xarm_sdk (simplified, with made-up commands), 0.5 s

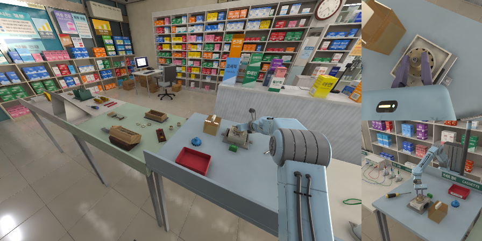R 782 175 102, 62 54 -57, 66 -75 1, 25. Base. Camera 20 226 552, 75 39 -53, 46 -89 0
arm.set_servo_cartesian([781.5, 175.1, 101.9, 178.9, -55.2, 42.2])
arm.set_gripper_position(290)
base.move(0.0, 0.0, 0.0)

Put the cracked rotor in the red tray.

arm.set_servo_cartesian([780.7, 174.6, 130.7, 179.1, -55.0, 42.2])
arm.set_gripper_position(1)
base.move(0.0, 0.1, 0.0)
